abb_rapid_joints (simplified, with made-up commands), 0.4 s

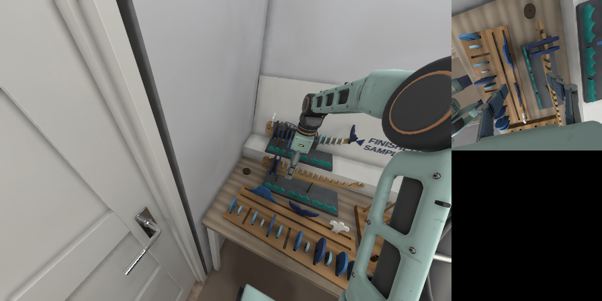R joints -4 29 13 90 -6 61 -69, 541 129 212, 1 1 -100, 100 -3 1, 98. Torso joints 353. Base. Camera -4 173 699, 69 34 -64, 44 -90 0
MoveAbsJ [-4.5,28.7,13.0,90.2,-6.5,61.3,-69.4], v10, fine, tool0;
g_MoveTo 98.1;
Set_torso [352.8];
Set_base [0.0,0.0,0.0];

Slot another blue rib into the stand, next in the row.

MoveAbsJ [1.8,18.3,12.5,109.8,-4.5,52.4,-74.3], v300, fine, tool0;
Set_base [-0.1,0.0,0.0];
